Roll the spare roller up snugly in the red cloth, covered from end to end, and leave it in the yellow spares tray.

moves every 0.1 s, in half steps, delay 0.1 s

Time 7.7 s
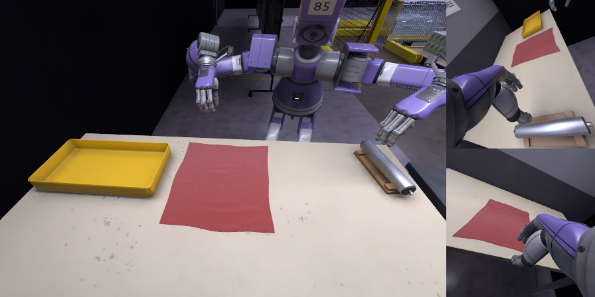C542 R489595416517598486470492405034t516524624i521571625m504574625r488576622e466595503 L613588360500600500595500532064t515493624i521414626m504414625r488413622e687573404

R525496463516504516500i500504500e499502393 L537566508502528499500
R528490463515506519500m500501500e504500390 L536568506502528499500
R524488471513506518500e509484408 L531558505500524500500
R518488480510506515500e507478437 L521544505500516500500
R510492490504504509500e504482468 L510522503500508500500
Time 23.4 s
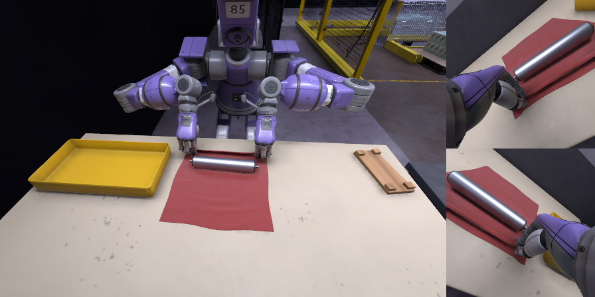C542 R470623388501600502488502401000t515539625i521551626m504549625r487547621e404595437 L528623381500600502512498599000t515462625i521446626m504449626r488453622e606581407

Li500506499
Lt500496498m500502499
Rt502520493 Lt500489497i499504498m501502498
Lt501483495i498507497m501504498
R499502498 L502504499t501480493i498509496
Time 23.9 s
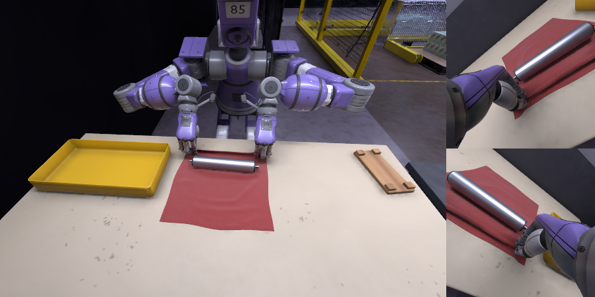C542 R470623387501600502488502401000t515539626i522550626m504549625r487547621e404595437 L528623381500600502512498599000t516463625i522448626m504451626r488453622e606581407

R498486490 L500488490m500505497
R497468478 L500470478
R497458468 L498458465
R494458460 L496458456m501505498
R493468451 L494470450
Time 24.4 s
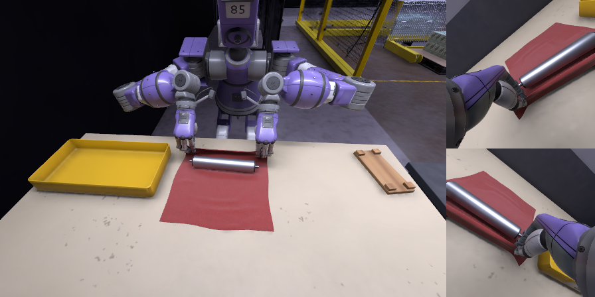C542 R469616382501600502488502401000t515539626i522550626m504549625r487547621e405592434 L527617376500600502512498599000t515461625i520447626m503452625r488453622e606579406

R493478444 L494478443
R491492442498500501500 L492490440497502500500e483494490
R491500442496502501500 L492498440e487494492
R493508444 L494508443497502500500
R493516451 L496516449
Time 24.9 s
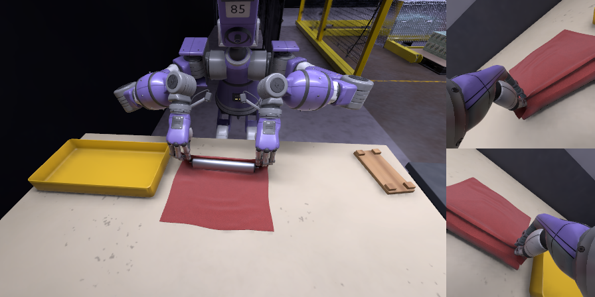C542 R467613368500600501487501401000t515539626i522550626m504549625r487547621e409590430 L525613361500600501513499599000t515461625i520447626m504452626r488453622e601577404

R494522460 L496524459497500500500
R497522471498500501500 L495522469
R496514483 L499516484t501482494
R498508494 L501508494
hold
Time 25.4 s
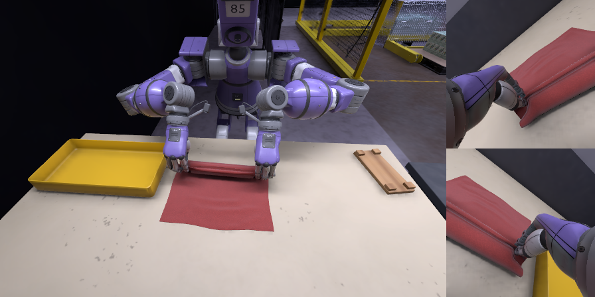C542 R466617360500600500487500401000t515539626i522550626m504549625r487547621e411592427 L524617352501600500513500599000t515461625i520447626m504452626r488453622e598579402

L500502500
hold
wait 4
R499500498 L500502497
R498500494t501516494i498492497m500500499r500502501 L501502494t501486495i500508497m501502498r499498500
R497500492t501504498i499502500m500507500r500510501 L500502493t500497498i500500499m500494499r499492500
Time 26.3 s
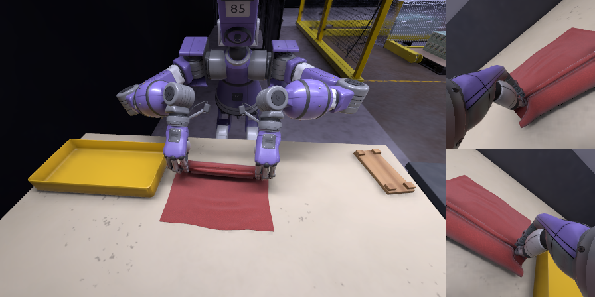C542 R466617359500600500487500401000t515539626i522550626m504549625r487547621e411592427 L524617352500600500513500599000t515460625i520446626m504451626r488453622e598579402

R498500494t500493499i499511500m500513501r500513500 L500500493t500508499i500491500m500488499r500488500
R500500493t500491499i499513501m500513501 L500500493t499511500i500490500m500486500r500486500
R500496493t500490500i500516500r500509500 L497494492t499511500i500491499m500490500
R499474491t500495500i500507499 L494472492t500505500i500496499r500494500
R494452492t501500500i500499499m500500499r500502500e501470492 L490450497498500501500i500499500m500499500
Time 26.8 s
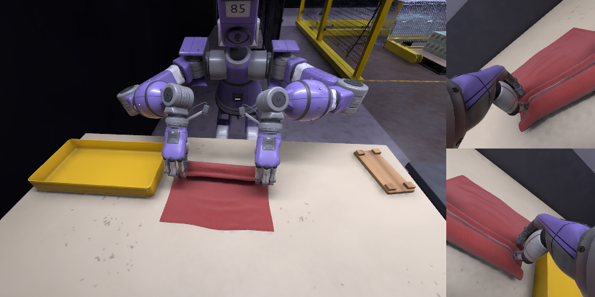C542 R466616358500600500487500401020t515530625i521566626m504563626r487563622e412592427 L524616350501600500513500599020t515470624i521436625m504436625r487437622e597579402

R471446503t500496500i500502500m500505500r500505500 L473456517486500508500
R442452519t500490500i500509500m500511500r500511500 L453478538475498513500e496496498
R422456528t500485500i500515500m500515500r500512500 L440494550470496516500e488508494
R417462531t500483500i500517500m500516500r500514500 L433500554468496517500e478514489
R417468531t500486500i500513500m500513500r500514500 L432504557467498519500e465520485
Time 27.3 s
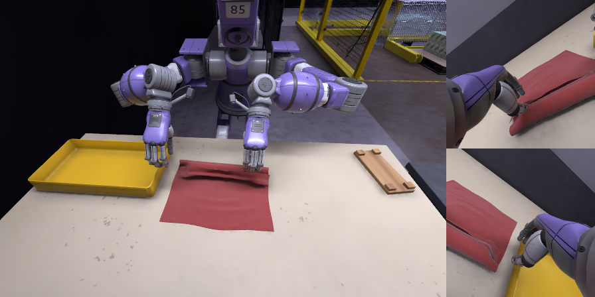C542 R453604361500600500487500401044t515517625i521577626m504577625r487576622e406586431 L513609357491598482510518598021t515471624i521435626m504435625r487435622e595577400

R420470529 L434502556467498519500e456522482
R438478524 L446504545473498514500e459522483
R459484514 L461502532481498511500e462514488
R480492507 L478502518
L493502507497500502500
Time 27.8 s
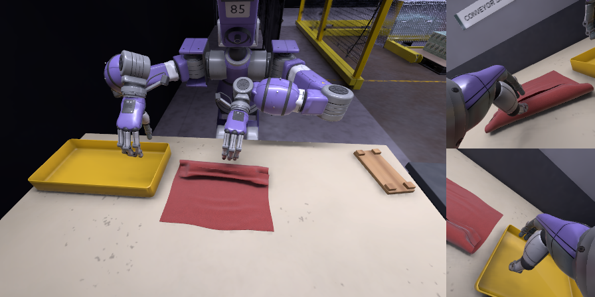C542 R437597367500600500487500401066t515506625i521587626m504587625r487588622e397583444 L499609368479589459504543590021t515471624i521435626m504435625r487435622e585582396

R500500500i500501500
hold
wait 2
Lt504498500i500496500m500499500
Lt527486497i502474501m500488503r500495501
Lt546468485i504446491m500455503r498473503
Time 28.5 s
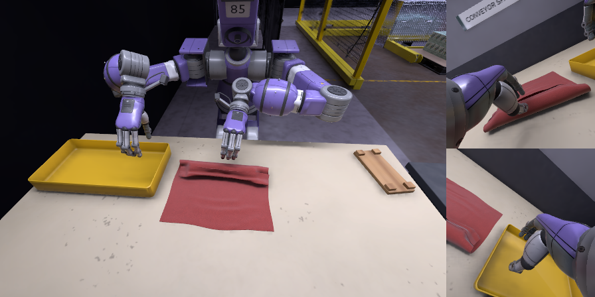C542 R437597367500600500487500401066t515506625i521587626m504587625r487588622e397583444 L498609368479589459504543590021t516471624i521434626m504435625r487435622e584583396

Lt544452469i504441480m500428488r496444493
Lt518445458i503457477m501434476r496435478
Lt494456464i502478484m501460475r498457478
Lt488476480i501490492m500485487r499482487
Lt493491493i501493492m500494494r499491492
